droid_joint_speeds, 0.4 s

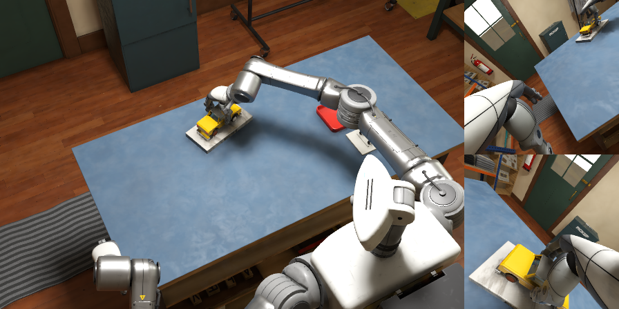R joints 84 22 -69 47 -111 56 -152, 810 38 65, 0 0 -100, 95 30 0, 52, tips 13 17 134, 26 85 135, 7 85 135, -11 45 62. L joints -32 70 48 137 76 -78 24, 386 540 150, 0 0 -100, -100 0 0, 104, tips 9 10 133, 26 -112 135, 7 -113 135, -11 -43 71. Torso joints 655. Base. Camera -300 551 1477, 53 -27 -80, -45 -89 0

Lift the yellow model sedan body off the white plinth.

[0.05, 0.02, 0.02, 0.02, 0.03, 0.06, -0.01, 0.63, 0.000, 0.000, 0.000, 0.000, 0.000, 0.000, 0.000, 0.000, 0.000, 0.000, 0.004, -0.002, 0.07, 0.09, -0.14, 0.04, -0.07, 0.03, 0.16, 0.05, 0.000, -0.020, 0.005, 0.000, 0.010, 0.004, 0.000, 0.008, 0.001, 0.000, 0.000, -0.002, 0.000, 0.000, 0.000, 0.000]
